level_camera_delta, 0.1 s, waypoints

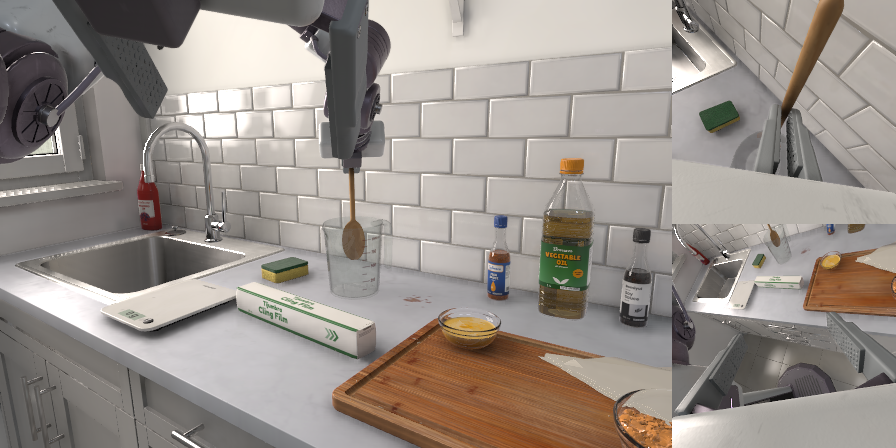R -50 -6 272, 2 59 81, 96 22 -18, 104. L 26 100 955, 0 55 84, 100 1 -1, 9. Camera 331, -1 21 98, 100 3 0

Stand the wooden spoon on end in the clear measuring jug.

R500500499500500500500 L499530504499500500491
